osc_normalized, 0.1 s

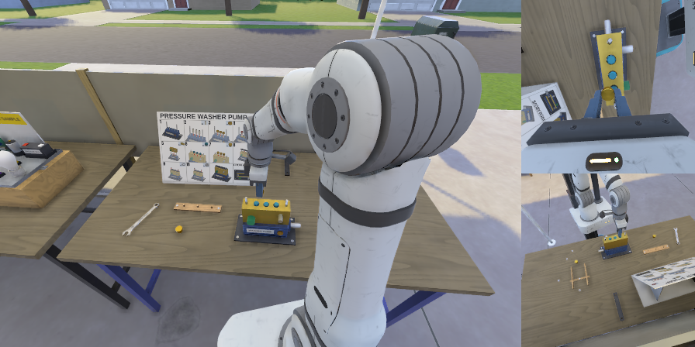R 462 53 208, 0 0 -100, -96 28 0, 23. Base. Camera 5 135 703, 73 -13 -67, -18 -98 0

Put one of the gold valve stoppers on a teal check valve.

[-0.006, 0.009, -0.033, 0.000, 0.000, 0.000, 1.00, 0.000, 0.000, 0.000]
